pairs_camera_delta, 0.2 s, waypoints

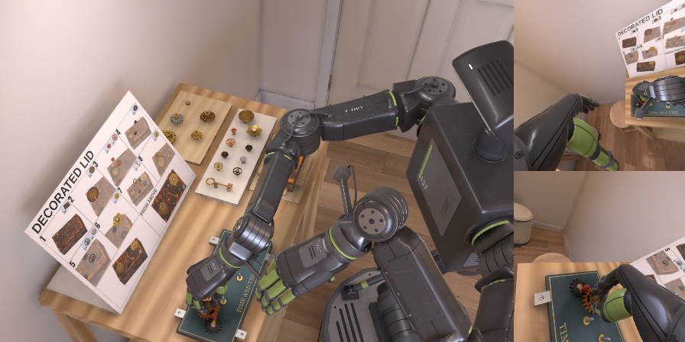R -108 294 1193, -6 65 76, -89 30 -33, 5, tips 15 35 124, 24 55 126, 6 55 125, -10 42 56, -22 42 51. L 66 189 904, 0 63 78, 97 -18 15, 96, tips 15 12 123, 21 -106 124, 4 -106 125, -13 -107 122, -28 -104 102. Base. Camera 1148, 1 -63 -78

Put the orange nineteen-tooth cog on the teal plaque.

R: position x=+0 y=+1 z=+3 rotation rx=+0.1 ry=+0.9 rz=+1.1 grip=-5 thumb thumb_x=+2 thumb_y=+13 thumb_z=-4 index index_x=-2 index_y=-9 index_z=-3 middle middle_x=+0 middle_y=-7 middle_z=-4 ring ring_x=+0 ring_y=+0 ring_z=+0 little little_x=+1 little_y=+0 little_z=+0 | L: position x=+0 y=+0 z=+0 rotation rx=-0.1 ry=+0.0 rz=+0.0 | base forward=+0 left=+0 turn_left=+0.0
